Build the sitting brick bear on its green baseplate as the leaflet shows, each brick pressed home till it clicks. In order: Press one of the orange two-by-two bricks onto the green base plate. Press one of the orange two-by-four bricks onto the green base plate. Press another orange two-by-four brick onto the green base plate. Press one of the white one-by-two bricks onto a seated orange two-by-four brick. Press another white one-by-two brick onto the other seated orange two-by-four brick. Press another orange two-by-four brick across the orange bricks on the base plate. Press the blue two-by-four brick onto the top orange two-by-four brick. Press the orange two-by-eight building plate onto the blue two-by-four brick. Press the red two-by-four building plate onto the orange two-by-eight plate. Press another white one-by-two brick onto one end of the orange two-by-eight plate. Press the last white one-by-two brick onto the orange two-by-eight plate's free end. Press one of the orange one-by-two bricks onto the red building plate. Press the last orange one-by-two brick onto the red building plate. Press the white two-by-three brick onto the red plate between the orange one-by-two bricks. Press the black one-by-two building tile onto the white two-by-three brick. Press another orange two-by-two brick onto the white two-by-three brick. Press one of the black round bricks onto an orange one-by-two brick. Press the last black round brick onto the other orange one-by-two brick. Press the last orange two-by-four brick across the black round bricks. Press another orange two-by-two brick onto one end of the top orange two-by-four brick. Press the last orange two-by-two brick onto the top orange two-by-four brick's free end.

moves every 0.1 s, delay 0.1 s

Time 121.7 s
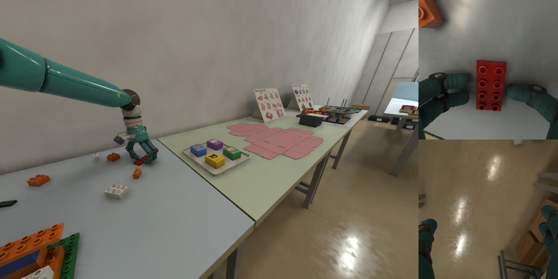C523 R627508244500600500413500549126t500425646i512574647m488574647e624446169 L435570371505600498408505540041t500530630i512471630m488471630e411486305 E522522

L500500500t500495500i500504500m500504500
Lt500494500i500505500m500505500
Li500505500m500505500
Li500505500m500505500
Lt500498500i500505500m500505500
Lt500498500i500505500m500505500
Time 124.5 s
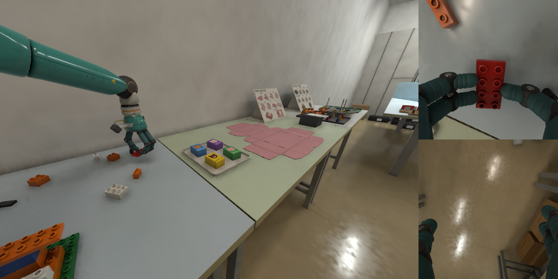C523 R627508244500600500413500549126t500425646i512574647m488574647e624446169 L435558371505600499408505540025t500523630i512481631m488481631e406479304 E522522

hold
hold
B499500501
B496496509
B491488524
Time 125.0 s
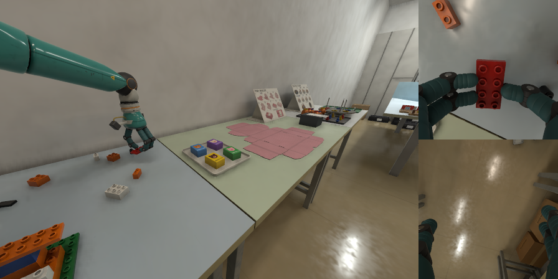C523 R627508244500600500413500549126t500425646i512574647m488574647e625446170 L435557371505600498408505539025t500523630i512481631m488481631e407479303 E521522

B485479540
B480473551
L502498498 B478470556
B479470555
B482474549
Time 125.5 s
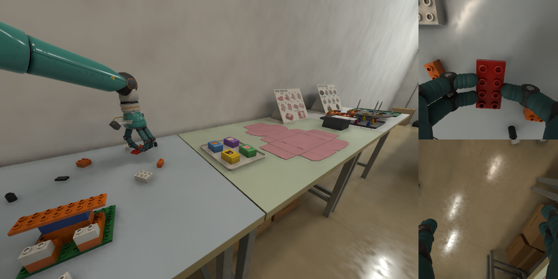C523 R627508244500600500413500549126t500425646i512574647m488574647e626446171 L436557371505600498408505539025t500523630i512481631m488481631e406479302 E522522

B486480537
B492489522
hold
hold
hold
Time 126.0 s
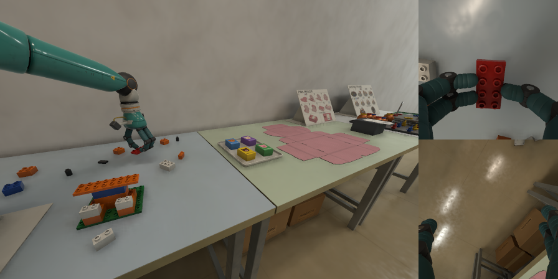C523 R627508244500600500413500549126t500425646i512574647m488574647e624446170 L436557371505600498408505539025t500523630i512481631m488481631e407479305 E521522

hold
hold
hold
hold
hold
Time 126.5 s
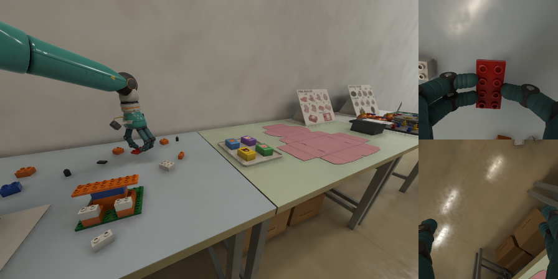C523 R627508244500600500413500549126t500425646i512574647m488574647e624446170 L436557371505600498408505540025t500523630i512481631m488481631e407479305 E522522

hold
hold
L503496485500505500500
L506493469500510500500
L505490457500515500500
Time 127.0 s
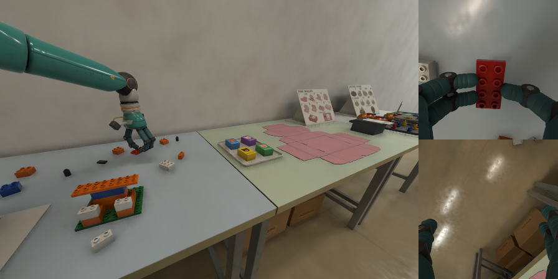C523 R627508244500600500413500549126t500425646i512574647m488574647e624446169 L437556366504600498410505544025t500523630i512481631m488481631e401476302 E522522

L505488450499520500500
L505488447499525500500
L505488447499527499500
L505488448499526499500
L505488448499525500500
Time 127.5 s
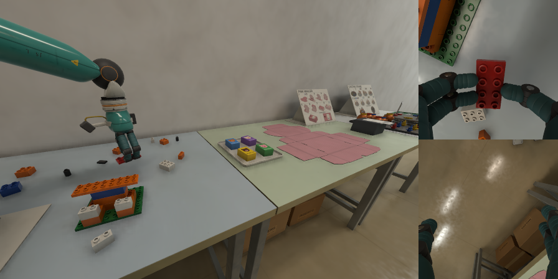C523 R627508244500600500413500549126t500425646i512574647m488574647e624446169 L439551342503600497433504574025t500523630i512481631m488481631e387468294 E522522

L505488451499522500500
L504491457499517500500
L503500469499511500500
L502508480499506500500
L501507490
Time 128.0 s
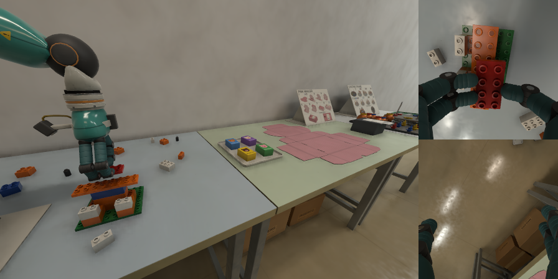C523 R627508244500600500413500549126t500425646i512574647m488574647e624446169 L441547317501600496464504593025t500523630i512481631m488481631e379462286 E522522

L500502497499501499500
L500500500
hold
L500501501
L500503502502500501500
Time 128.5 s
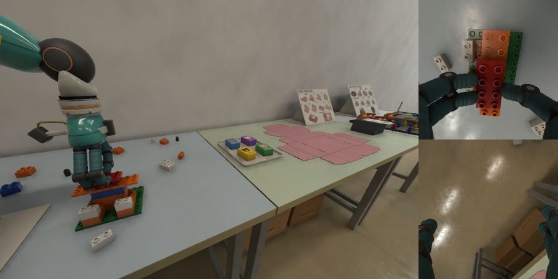C523 R627508244500600500413500549126t500425646i512574647m488574647e624446169 L441548316502600495465505594025t500523630i512481631m488481631e379462286 E522522

L500505503504501501500
L500506501
L500506500
hold
hold
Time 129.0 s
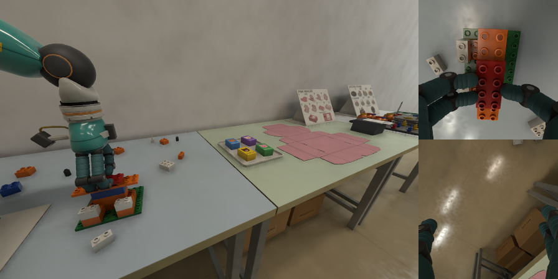C523 R627508244500600500413500549126t500425646i512574647m488574647e624446169 L441551317501600499466501594025t500523630i512481631m488481631e379464286 E522522

L500501501501499500500
hold
L500503500
L500504500
hold
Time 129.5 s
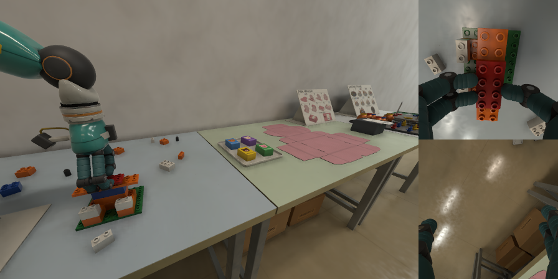C523 R627508244500600500413500549126t500425646i512574647m488574647e624446170 L442551317501600500465500594025t500523630i512481630m488481630e379464286 E522522

hold
L500502500t500497499i500503499m500503499
L500501500t500500501i500501500m500500501
Lt500502500i500498500m500498500
L500500500t500503500i500497500m500497500
L500496500499500500500t500505500i500495500m500495500
L500492500497500500500t500493500i500504500m500505500
L500494500497500500500t500488500i500509500m500509500
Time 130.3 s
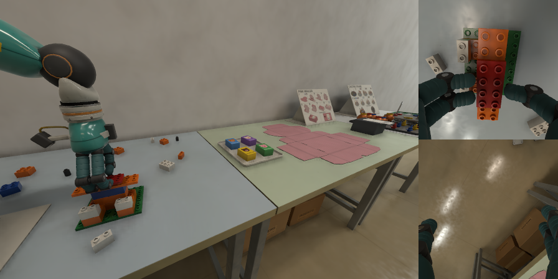C523 R627508244500600500413500549126t500425646i512574647m488574647e624446169 L442549317501600498465502594030t500525630i512478630m488478631e379463286 E522522

L500498500497500500500t500492497i500504498m500504498
Lt500499500i500502500m500502500
Lt500499500i500504500m500504500
Li500503501m500504501
Lt500496500i500504500m500505500
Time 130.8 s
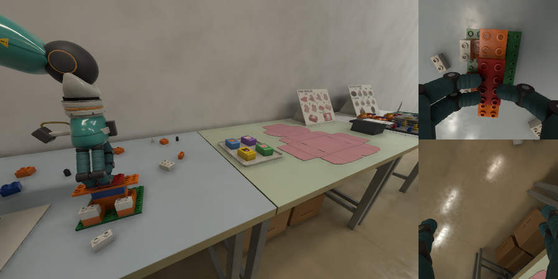C523 R627508244500600500413500549126t500425646i512574647m488574647e624446169 L442549317501600495465505594013t500517629i512486630m488487630e380463286 E522522

Lt500496500i500503500
Lt500496500
Lt500494496i500505497m500505497
L499502500t500499499i500501500m500501500
L499504500t500495497i500505498m500505498
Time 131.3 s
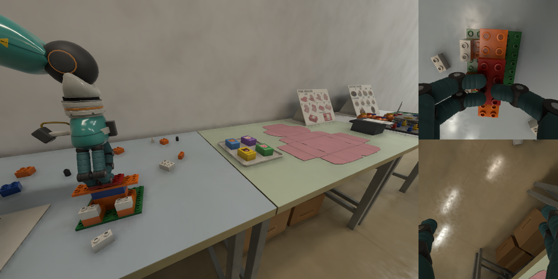C523 R627508244500600500413500549126t500425646i512574647m488574647e624446169 L441549317501600495465505594002t500510627i512491629m488492629e380463286 E522522

L500506500t500502502i500498502m500498502
L500507500t500502502
L500508500t500503503m500496502
L500511500t500504504i500497503m500495503
L500513500i500496503e503503504
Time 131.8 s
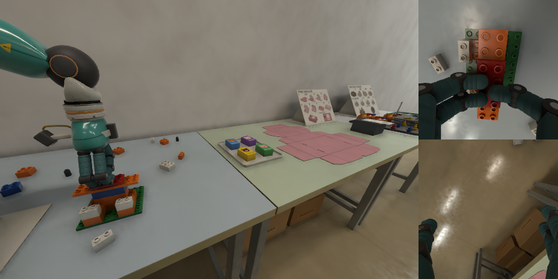C523 R627508244500600500413500549126t500425646i512574647m488574647e624446170 L441551317501600496465504594000t500509626i512492628m488492628e380464287 E522522

L500513499t500505505i500496504m500495504
L500514499t500506506m500494505
Li500495505
Lt500507507i500495506m500493506
Lt500508507i500494506
Lt500509508i500494507m500492507
L500511499t500511509i500492507m500490507
L500505499
L500502500t500516509i500487507m500485507
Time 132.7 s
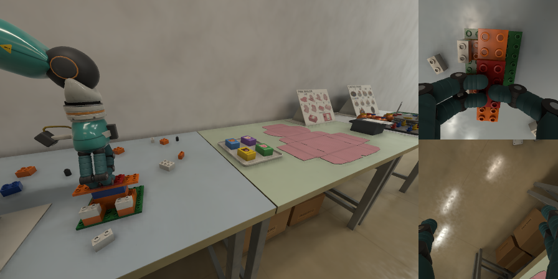C523 R627508244500600500413500549126t500425646i512574647m488574647e624445170 L441550317501600496465504594002t500510628i512491629m488491629e380463287 E522522

L499502500t500515507i500487505m500487505
L499497499t500514506m500489504
L499489500t500511505i500495501m500500499
L500480501t500496498i500506496m500507495
L501474500t500485492i500512494m500512494
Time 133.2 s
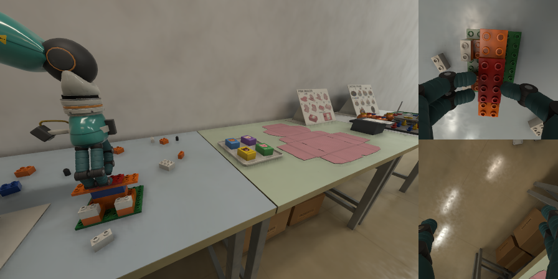C523 R627507244500600500413500549126t500425646i512574647m488574647e624445169 L441546317501600495465505594029t500525635i512479635m488479634e379460286 E522522

L500479500t500490496i500508497m500507498
L500490500t500496496i500504497m500504498
Lt500492494i500508496m500508496
L500501500t500502500i500500501m500501500
Lt500498499i500504499m500504499
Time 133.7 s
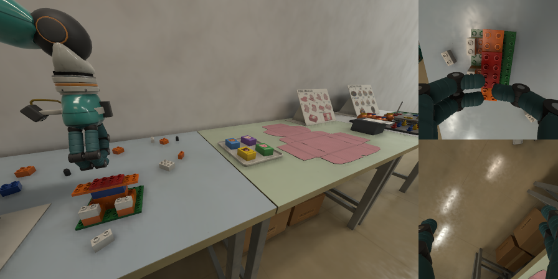C523 R627507244500600500413500549126t500425646i512574647m488574647e624445169 L442539317501600495465505594001t500509626i512491628m488491628e379458284 E522522

Lt500503503i500497502m500497502
Lt500502503i500497502m500497502
Lt500509509i500490508m500490508
Lt500526517i500473517m500473517
Lt500546517i500457517m500458517
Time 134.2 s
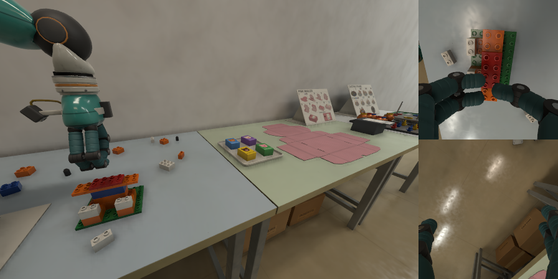C523 R627507244500600500413500549126t500425646i512574647m488574647e624445169 L441539317501600495465505594016t500517634i512484635m488484635e379458284 E522522

Lt500551508i500452509m500452509
Lt500536500i500467501
Lt500519497i500479497m500479497
Lt500507498
hold
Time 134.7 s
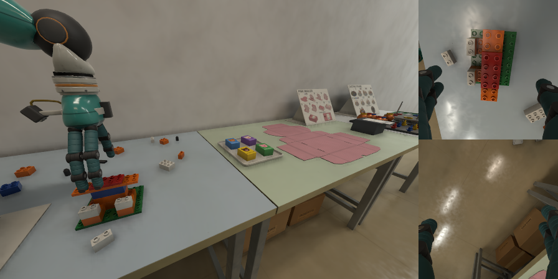C523 R627507244500600500413500549126t500425646i512574647m488574647e624445169 L441539317501600495465505594126t500574646i512429648m488430648e379458285 E522522

B501501499
Lm500499500 B508504491
B520511477
B533518463
B543524452
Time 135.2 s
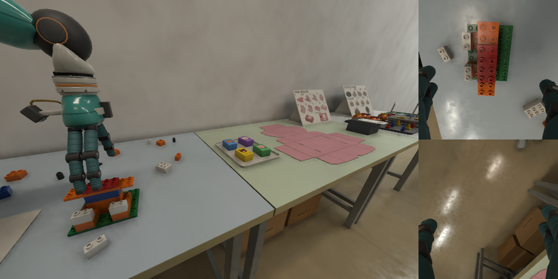C522 R627508244500600501413500549126t500425646i512574647m488574647e623445171 L441539317501600496465504594126t500575645i512427647m488426647e379459290 E522522

B548526446
B548526446
B542522453
B532517464
B519510478
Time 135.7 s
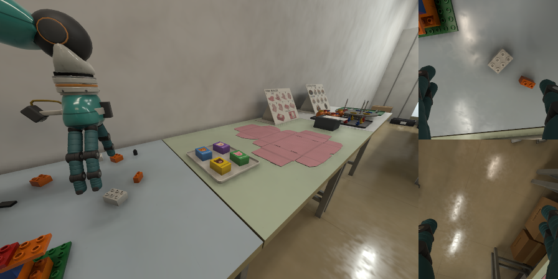C523 R627507244500600500413500549126t500425646i512574647m488574647e624445169 L442539317501600495465505594126t500575645i512427647m488426647e379458287 E522522

hold
hold
hold
hold
hold
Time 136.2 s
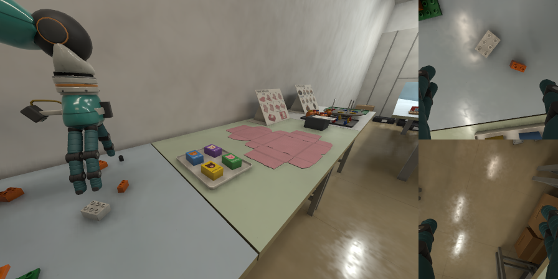C523 R627507244500600500413500549126t500425646i512574647m488574647e624445170 L441539317501600495465505594126t500575645i512427647m488426647e378458285 E522522

hold
hold
hold
hold
hold
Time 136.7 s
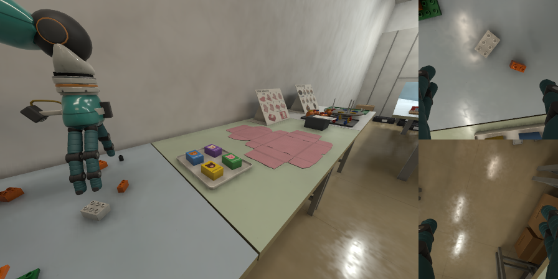C523 R627507244500600500413500549126t500425646i512574647m488574647e624445169 L441539317501600495465505594126t500575645i512427647m488426647e379458285 E522522

L488503508500506500500t500499500m500501500
L475506517500512501500t500492503i500505502m500506502
L464508525500518502500t500497500i500503500m500503500
L459509529500524503500t500496499i500504499m500504499
L456509531500529504500m500502499
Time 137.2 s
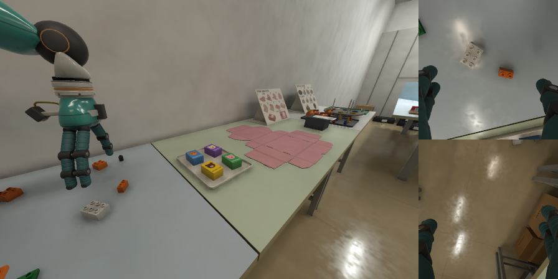C523 R627507244500600500413500549126t500425646i512574647m488574647e624445169 L430542325498600495485505599123t500570647i512430648m488430648e377458282 E522522

L456510531501531505500t500497499i500503499m500503499
L458509530502531504500t500497500i500504500m500504500
L459509529502531504500t500496500i500505500m500505500
L457509530503531504500t500497500i500505500m500505500
L457509530503530503500t500497500i500505500m500505500
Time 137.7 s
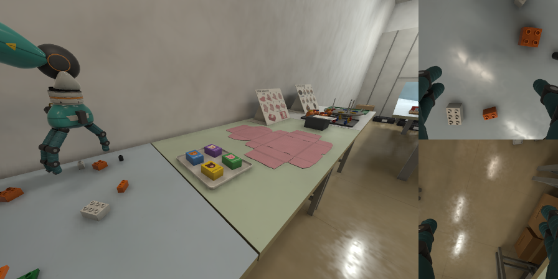C523 R627507244500600500413500549126t500425646i512574647m488574647e624445169 L406547342489599501541504591111t500565646i512437647m488437647e376461282 E522522

L459509529503526503500t500497500i500505500m500505500
L463510526503520502500t500493500i500505500m500505500
L474513518502513501500t500497500i500505500m500505500e503506504
L486516510501507501500t500494500i500508500m500508500
L494511505501503501500t500491500i500512500m500512500
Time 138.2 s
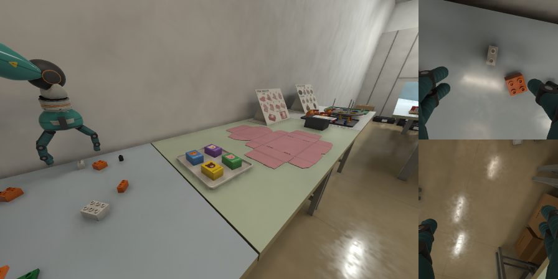C523 R627507244500600500413500549126t500425646i512574647m488574647e624445169 L388552354488599508570502571098t500559646i512443647m488444647e377464283 E522522

Lt500491500i500512500m500512500
Lt500492500i500512500m500512500
Lt500493500i500512500m500512500
Lt500493500i500512500m500512500
Lt500492500i500512500m500512500
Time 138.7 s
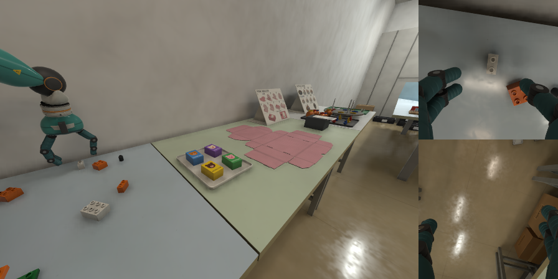C523 R627507244500600500413500549126t500425646i512574647m488574647e624445169 L387555355488599510572502569070t500548646i512460647m488461647e377466284 E522522

Lt500492500i500512500m500512500
Lt500489500i500506500m500505500
Lt500488500i500505500m500505500
Lt500488500i500504500m500504500
Lt500496499i500504499m500505499
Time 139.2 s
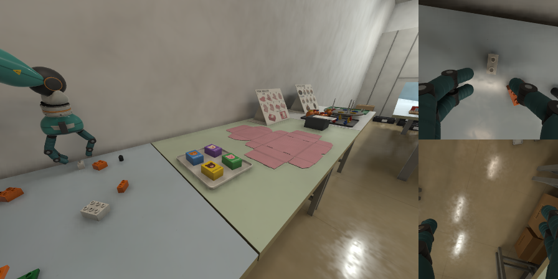C523 R627507244500600500413500549126t500425646i512574647m488574647e624445169 L387555355488599510572502569039t500531646i512475647m488475647e377466284 E522522

Lt500486496i500513497m500513497
Lt500497500i500501500m500502500
Lt500489497i500507498m500507498
Lt500502501i500495501m500494501
Lt500503501
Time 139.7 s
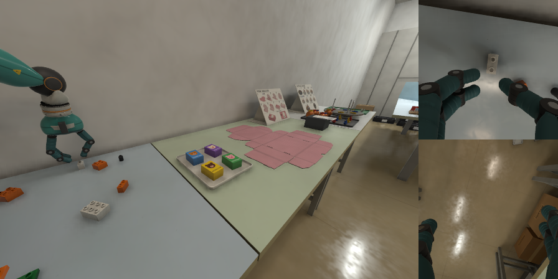C523 R627507244500600500413500549126t500425646i512574647m488574647e624445169 L387555355488599510572502569018t500519643i512483645m488484645e377466284 E522522

hold
Lt500502501
hold
hold
L496509508500504500500
L492518515500507500500
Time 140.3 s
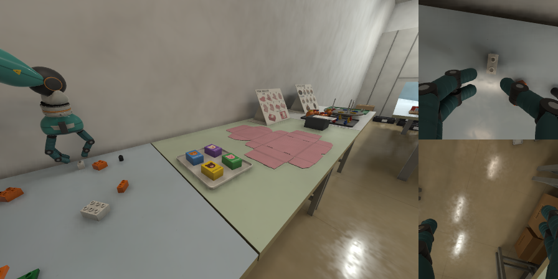C523 R627507244500600500413500549126t500425646i512574647m488574647e624445169 L387555356488599510573502569029t500524645i512478646m488477646e378467285 E522522

L494522511500505500500
L498519504
L499512500
hold
hold
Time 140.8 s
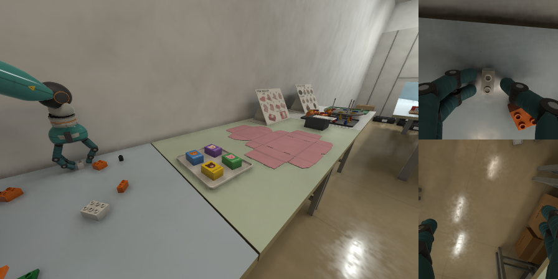C523 R627507244500600500413500549126t500425646i512574647m488574647e624445169 L385564360488599510577502564029t500524645i512478646m488477646e381473288 E522522

Lt500496500i500503500m500503500
Li500504500m500504500
Lt500495500
Lt500496500i500504500m500504500
Lt500496500i500504500m500504500
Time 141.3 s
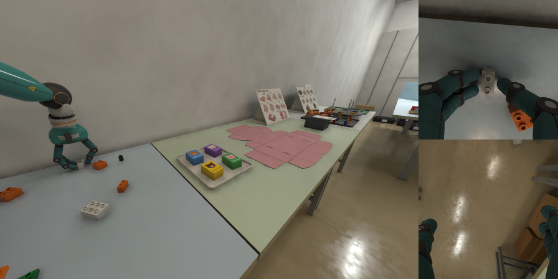C523 R627507244500600500413500549126t500425646i512574647m488574647e624445169 L385564360488599510577502564019t500518645i512482646m488481646e380473288 E522522

Lt500496500m500504500
Lt500496500i500504500m500504500
Lt500496500i500504500m500504500
Lt500499500i500499500m500501500
Lt500487494i500509496m500509496
Lt500475487i500518492m500518492
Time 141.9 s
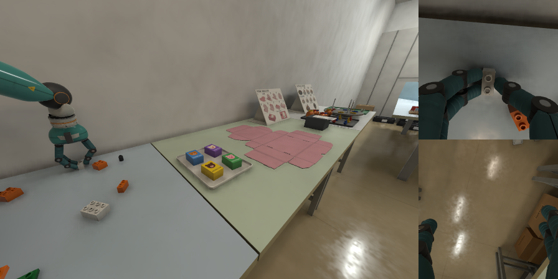C523 R627507244500600500413500549126t500425646i512574647m488574647e624445169 L385564360488599510577502564013t500515646i512485646m488485647e380473288 E522522

Lt500469480i500525487m500525487
Lt500470481i500525488
Lm500525488
hold
hold
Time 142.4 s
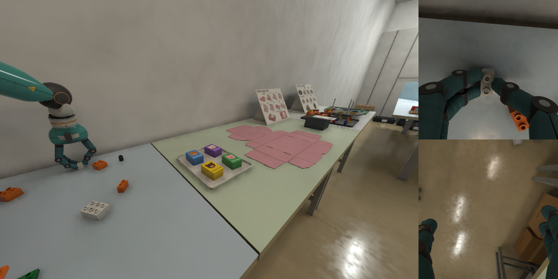C523 R627507244500600500413500549126t500425646i512574647m488574647e624445169 L385564360488599510577502564009t500512644i512486646m488486646e380473288 E522522

L504485499
L510472497500501500500
L527475491500503500500
L543487484499505500500
L551492482499506501500
